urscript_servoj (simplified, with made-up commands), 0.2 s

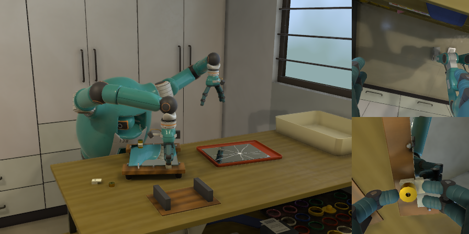R joints 137 45 -107 59 -61 81 74, 654 -137 66, 1 -1 -100, -80 60 -2, 29, tips 0 -23 130, 12 23 130, -12 23 131. L joints 127 137 -70 127 -61 109 -67, 270 450 171, -1 0 -100, 0 -100 0, 126, tips 0 75 145, 12 -74 147, -12 -74 147. Torso joints 341. Base. Camera 1829 -1001 640, -77 59 -26, 61 79 0
right: servoj([2.3890, 0.7905, -1.8718, 1.0341, -1.0663, 1.4213, 1.2835])
right: rq_move(195)
right: set_thumb([0.000, -0.023, 0.130])
right: set_index([0.012, 0.023, 0.130])
right: set_middle([-0.012, 0.023, 0.131])
left: servoj([2.2163, 2.3864, -1.2170, 2.2109, -1.0669, 1.9040, -1.1621])
left: rq_move(0)
left: set_thumb([0.000, 0.075, 0.145])
left: set_index([0.012, -0.074, 0.147])
left: set_middle([-0.012, -0.074, 0.147])
set_torso([0.341])
set_base([0.000, 0.000, 0.0000])

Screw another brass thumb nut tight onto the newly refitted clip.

right: servoj([2.3591, 0.7990, -1.8068, 1.0379, -1.1200, 1.4458, 0.8083])
right: rq_move(196)
set_base([0.000, 0.000, -0.0001])
